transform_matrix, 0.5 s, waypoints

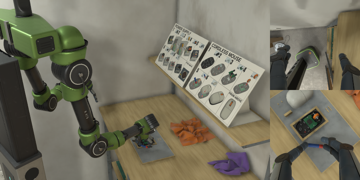R 526 -149 911, 36 15 -92, 53 -84 7, 36, tips 0 -27 145, 12 24 146, -12 29 147. L 507 400 993, -9 6 -99, 83 -55 -10, 126, tips 0 75 145, 12 -74 147, -12 -74 147. Camera -437 -1147 1972, 60 66 -46, 73 -68 -3
right matrix: 0.763 0.533 0.365 0.526 0.517 -0.843 0.151 -0.149 0.388 0.073 -0.919 0.911; gripper: 0.036; thumb: 0.000 -0.027 0.145; index: 0.012 0.024 0.146; middle: -0.012 0.029 0.147
left matrix: 0.557 0.826 -0.086 0.507 0.831 -0.554 0.059 0.400 0.001 -0.105 -0.995 0.993; gripper: 0.126; thumb: 0.000 0.075 0.145; index: 0.012 -0.074 0.147; middle: -0.012 -0.074 0.147

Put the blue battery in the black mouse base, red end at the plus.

right matrix: 0.927 -0.069 0.368 0.559 -0.048 -0.997 -0.064 -0.103 0.371 0.042 -0.928 0.914; gripper: 0.021; thumb: 0.000 -0.024 0.144; middle: -0.012 0.024 0.146
left matrix: 0.557 0.826 -0.086 0.506 0.831 -0.554 0.060 0.400 0.002 -0.105 -0.995 0.993
